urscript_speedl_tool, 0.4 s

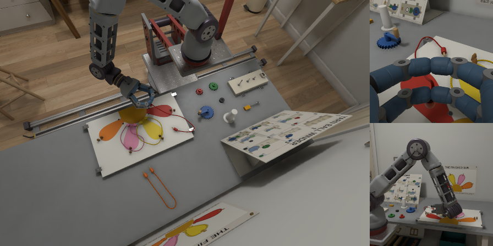R -91 689 342, 83 31 -47, -49 0 -87, 0, tips 18 -5 131, 18 5 132, -18 6 132, -18 -7 132. Base. Camera 790, 8 94 34, 100 -9 0

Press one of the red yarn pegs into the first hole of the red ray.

speedl(in_tool([-0.038, 0.007, -0.003, 0.01, 0.01, 0.00]), a=5)
rq_move(255)
set_thumb([0.000, 0.000, 0.000])
set_index([0.000, 0.000, 0.000])
set_middle([0.000, 0.000, 0.000])
set_ring([0.000, 0.000, 0.000])
set_base([0.000, 0.000, 0.000])
